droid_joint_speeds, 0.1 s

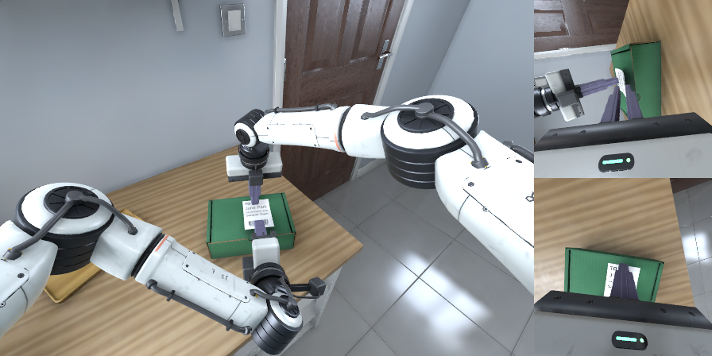R joints 93 -1 -119 48 105 -64 45, 620 -29 869, 17 1 -99, 3 -100 0, 0. L joints 78 -3 -124 100 11 -98 37, 506 -32 882, 93 2 -38, -38 -1 -93, 13. Torso joints 386. Base. Camera 151 -10 1362, 75 -9 -66, -12 -99 0

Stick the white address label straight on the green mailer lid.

[0.26, 0.16, 0.00, 0.48, -0.02, -0.02, 0.26, 1.00, 0.39, 0.69, 0.36, 0.93, 0.59, 0.13, -0.21, 0.82, 0.011, 0.000, 0.000, 0.00]
